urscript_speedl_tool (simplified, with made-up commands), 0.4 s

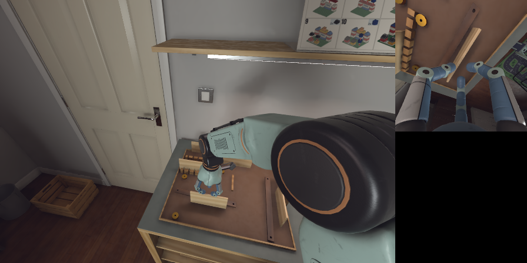R 45 581 373, -1 100 0, -21 0 -98, 25, tips 0 -21 147, 18 10 146, -18 10 147. Base. Camera 1574, 0 60 80, 100 0 0

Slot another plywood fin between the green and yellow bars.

speedl(in_tool([0.005, 0.001, 0.079, 0.01, 0.02, 0.00]), a=5)
rq_move(210)
set_thumb([0.000, 0.000, 0.000])
set_index([0.000, 0.000, 0.000])
set_middle([0.000, 0.000, 0.000])
set_base([0.000, 0.000, 0.000])
